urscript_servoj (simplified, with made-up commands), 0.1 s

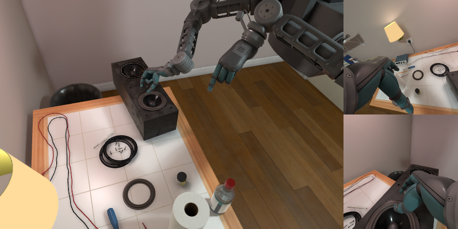R joints 72 31 -93 89 -155 82 -30, 671 -157 182, 54 22 -82, 38 -93 0, 21, tips 15 22 125, 15 72 125, 6 44 74, -10 40 66. L joints 112 50 -90 118 -110 97 -87, 521 185 467, 8 -5 -100, -89 -46 -5, 72, tips 15 12 123, 15 -106 124, 6 -44 75, -10 -40 66. Torso joints 467. Base. Camera 901 673 937, -28 -62 -73, -94 34 8
right: servoj([1.2578, 0.5386, -1.6287, 1.5471, -2.7119, 1.4287, -0.5313])
right: rq_move(200)
right: set_thumb([0.015, 0.022, 0.125])
right: set_index([0.015, 0.072, 0.125])
right: set_middle([0.006, 0.044, 0.074])
right: set_ring([-0.010, 0.040, 0.066])
left: servoj([1.9471, 0.8658, -1.5687, 2.0544, -1.9203, 1.6876, -1.5168])
left: rq_move(64)
left: set_thumb([0.015, 0.012, 0.123])
left: set_index([0.015, -0.106, 0.124])
left: set_middle([0.006, -0.044, 0.075])
left: set_ring([-0.010, -0.040, 0.066])
set_torso([0.467])
set_base([0.000, 0.000, 0.0000])

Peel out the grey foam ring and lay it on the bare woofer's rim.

right: servoj([1.2499, 0.5318, -1.6329, 1.5349, -2.7193, 1.4195, -0.5259])
right: set_index([0.015, 0.072, 0.126])
left: rq_move(65)
left: set_index([0.016, -0.106, 0.124])
left: set_middle([0.006, -0.043, 0.075])
left: set_ring([-0.010, -0.041, 0.066])
